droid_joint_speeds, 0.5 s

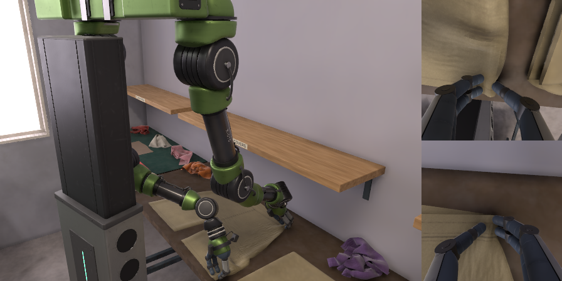R joints 1 12 56 43 -45 62, 618 -206 801, 47 -20 -86, -19 -97 12, 12, tips 0 -19 145, 12 10 147, -12 12 147. L joints -68 0 75 32 -46 126, 198 -176 798, 1 0 -100, -26 -97 -1, 14, tips 0 9 146, 12 -22 147, -12 -23 146. Torso joints 780. Base. Camera -528 -746 1607, 72 61 -33, 64 -77 0

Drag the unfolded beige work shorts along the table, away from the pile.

[0.00, 0.00, 0.00, 0.00, 0.00, 0.00, 0.96, 0.000, -0.002, 0.000, 0.000, -0.013, 0.000, 0.000, -0.008, 0.000, 0.00, 0.00, 0.00, 0.00, 0.00, 0.00, 0.97, 0.000, -0.010, -0.005, 0.000, 0.005, -0.004, 0.000, 0.008, -0.002, 0.000, 0.000, 0.000, 0.000]
